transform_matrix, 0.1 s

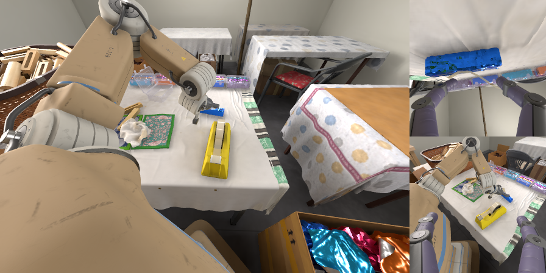R 282 15 386, -3 86 -51, 100 -2 -8, 126, tips 0 -74 146, 0 74 147. L 484 452 61, 68 46 -57, -49 86 10, 63, tips 0 39 146, 0 -41 147. Camera 104 59 418, 47 50 -73, 73 -69 0
right matrix: 0.079 0.996 -0.027 0.282 0.513 -0.017 0.858 0.015 0.855 -0.082 -0.512 0.386; gripper: 0.126; thumb: 0.000 -0.074 0.146; index: 0.000 0.074 0.147
left matrix: -0.539 -0.494 0.682 0.484 -0.216 0.864 0.455 0.452 -0.814 0.098 -0.572 0.061; gripper: 0.063; thumb: 0.000 0.039 0.146; index: 0.000 -0.041 0.147

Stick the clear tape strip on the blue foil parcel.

right matrix: 0.078 0.997 -0.026 0.282 0.512 -0.017 0.859 0.015 0.855 -0.081 -0.512 0.386
left matrix: -0.540 -0.494 0.681 0.483 -0.214 0.864 0.456 0.452 -0.814 0.100 -0.572 0.061; gripper: 0.060; index: 0.000 -0.039 0.147
